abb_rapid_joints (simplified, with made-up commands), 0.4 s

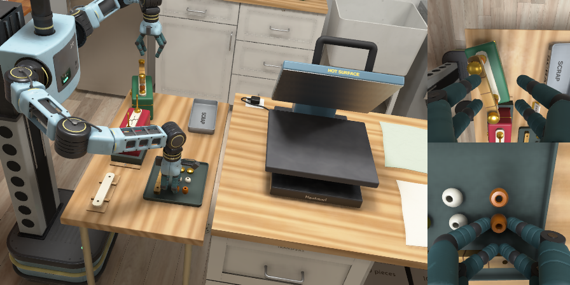R joints 82 43 -95 79 -94 78 -53, 545 -244 23, 0 0 -100, 0 -100 0, 16, tips 19 -16 131, 19 16 131, -19 7 128, -19 -7 128. L joints 111 74 -86 127 -70 106 55, 353 269 254, 0 0 -100, 100 0 0, 44, tips 19 30 131, 19 -30 131, -19 -30 131, -19 30 131. Torso joints 653. Base. Camera 736 -1334 1090, -4 79 -61, 99 12 9
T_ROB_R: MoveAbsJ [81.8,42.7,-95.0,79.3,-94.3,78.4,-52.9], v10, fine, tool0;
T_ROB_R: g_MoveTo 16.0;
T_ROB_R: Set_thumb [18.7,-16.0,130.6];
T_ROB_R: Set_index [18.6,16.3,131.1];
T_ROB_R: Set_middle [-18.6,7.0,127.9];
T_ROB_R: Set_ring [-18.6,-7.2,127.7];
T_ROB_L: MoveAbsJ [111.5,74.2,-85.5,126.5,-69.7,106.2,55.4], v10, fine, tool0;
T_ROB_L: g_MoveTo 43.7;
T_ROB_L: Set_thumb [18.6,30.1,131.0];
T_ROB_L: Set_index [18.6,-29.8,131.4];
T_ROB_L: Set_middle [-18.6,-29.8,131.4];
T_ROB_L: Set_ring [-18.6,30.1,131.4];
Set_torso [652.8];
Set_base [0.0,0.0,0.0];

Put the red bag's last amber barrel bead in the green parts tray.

T_ROB_R: g_MoveTo 15.4;
T_ROB_R: Set_thumb [18.7,-17.1,130.8];
T_ROB_R: Set_index [18.6,17.3,131.1];
T_ROB_R: Set_middle [-18.6,8.0,127.8];
T_ROB_R: Set_ring [-18.6,-8.3,127.8];
T_ROB_L: g_MoveTo 43.8;
T_ROB_L: Set_thumb [18.6,30.5,131.5];
T_ROB_L: Set_index [18.6,-29.7,131.4];
T_ROB_L: Set_middle [-18.6,-29.7,131.4];
T_ROB_L: Set_ring [-18.6,31.0,131.5];
Set_base [-0.1,0.0,0.0];
